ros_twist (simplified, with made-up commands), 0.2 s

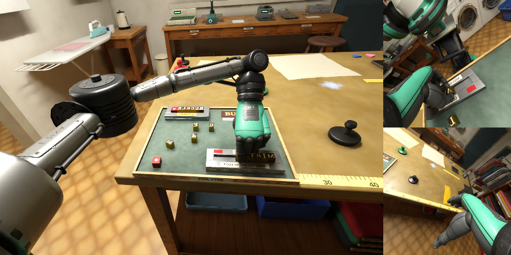R 415 -418 343, 0 0 -100, 100 0 0, 96, tips 15 -12 123, 21 106 124, 4 106 125, -13 107 122, -28 104 102. L 483 88 46, -2 0 -100, 95 32 -2, 9, tips 15 -30 125, 15 -63 126, 7 -45 63, -10 -43 56, -22 -42 51. Base. Head 26 31. Camera 149 40 400, 69 38 -62, 43 -90 -7

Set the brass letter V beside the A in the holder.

right_twist: {linear: {x: 0.000, y: 0.000, z: 0.000}, angular: {x: 0.00, y: 0.00, z: 0.00}}
right_gripper: {position: 0.096}
right_thumb: {thumb_x: 0.000, thumb_y: 0.000, thumb_z: 0.000}
right_index: {index_x: 0.000, index_y: 0.000, index_z: 0.000}
right_middle: {middle_x: 0.000, middle_y: 0.000, middle_z: 0.000}
right_ring: {ring_x: 0.000, ring_y: 0.000, ring_z: 0.000}
right_little: {little_x: 0.000, little_y: 0.000, little_z: 0.000}
left_twist: {linear: {x: 0.000, y: 0.000, z: 0.000}, angular: {x: 0.00, y: 0.00, z: 0.00}}
left_gripper: {position: 0.012}
left_thumb: {thumb_x: 0.000, thumb_y: 0.018, thumb_z: 0.001}
left_index: {index_x: -0.001, index_y: -0.017, index_z: 0.002}
left_middle: {middle_x: 0.000, middle_y: 0.000, middle_z: 0.000}
left_ring: {ring_x: 0.000, ring_y: 0.000, ring_z: 0.000}
left_little: {little_x: 0.000, little_y: 0.000, little_z: 0.000}
cmd_vel: {linear: {x: 0.000, y: 0.000}, angular: {z: 0.00}}
head: {pan: 0.00, tilt: 0.00}
